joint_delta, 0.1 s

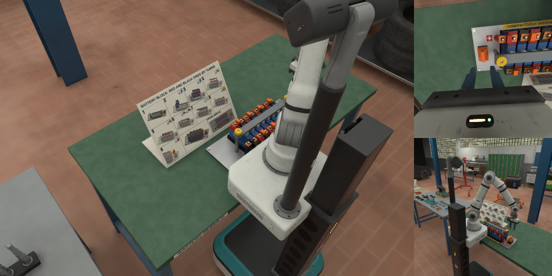R joints 57 16 128 0 36 123, 277 -332 197, 1 0 -100, 0 100 0, 33. Torso joints 592. Base. Camera -297 677 1117, 49 -42 -76, -65 -76 -1

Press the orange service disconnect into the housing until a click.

R500468483500552501528 B500500500
